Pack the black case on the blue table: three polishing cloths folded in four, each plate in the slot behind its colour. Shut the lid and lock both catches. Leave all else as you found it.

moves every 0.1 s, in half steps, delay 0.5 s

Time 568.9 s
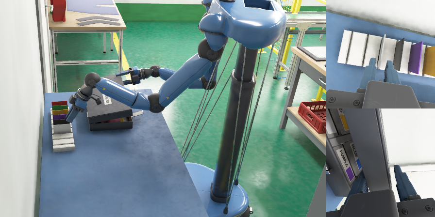C530 R453747762405521479480402495052e588741764 L406747643452587486473500596020e510722655

L483528496
L479536495
L479538493
L481534494
L483528496
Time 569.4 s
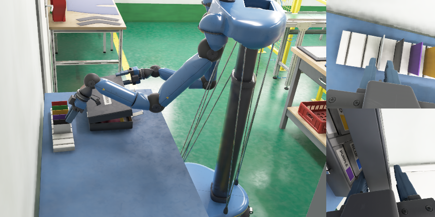C530 R453747762405521479480402495052e588741764 L406748643452587486473500596020e510722655

L492516497
L498504498
hold
hold
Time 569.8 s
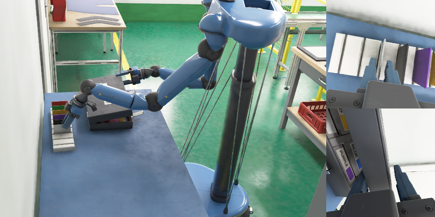C530 R453747762405521479480402495052e588741764 L401756642452587486473500596020e508720654

L500498500500500500494
hold
hold
hold
hold
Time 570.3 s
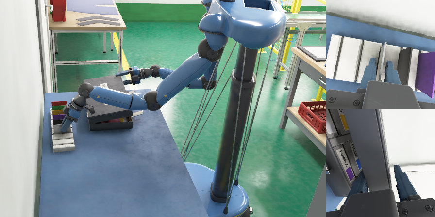C530 R453747762405521479480402495052e588741764 L399759641452587486473500596020e507719654

L502500500500500500495
hold
L500500500500500500497
hold
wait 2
